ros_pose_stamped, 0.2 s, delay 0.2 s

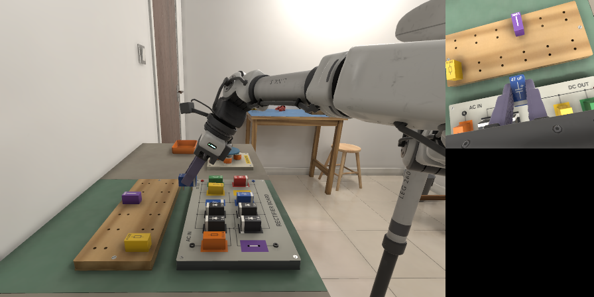R 749 -57 95, 52 0 -85, -1 -100 0, 19. Base. Camera 690 415 307, -4 -96 -29, -100 3 1
pose: {position: {x: 0.7493, y: -0.0569, z: 0.0947}, orientation: {x: -0.963, y: 0.007, z: -0.269, w: 0.000}}
gripper: {position: 0.0186}
base: {forward: 0.0000, left: 0.0000, turn_left: 0.000}

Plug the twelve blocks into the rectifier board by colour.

pose: {position: {x: 0.6888, y: -0.0715, z: 0.0700}, orientation: {x: -0.964, y: 0.007, z: -0.266, w: 0.000}}
gripper: {position: 0.0000}
base: {forward: -0.0002, left: 0.0002, turn_left: 0.000}
